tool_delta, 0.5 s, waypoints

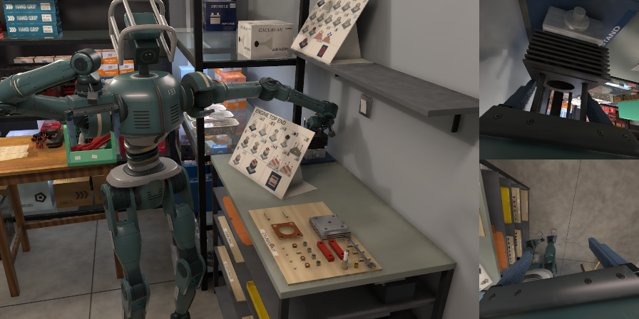R -397 424 1133, 0 100 0, -82 0 -58, 110. L 370 695 1993, -19 67 71, -96 1 -26, 88. Base. Camera 842, 0 40 92, 100 -1 0

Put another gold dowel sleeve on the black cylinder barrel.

R500501500500500500500 L495500495501500499515 B500500500
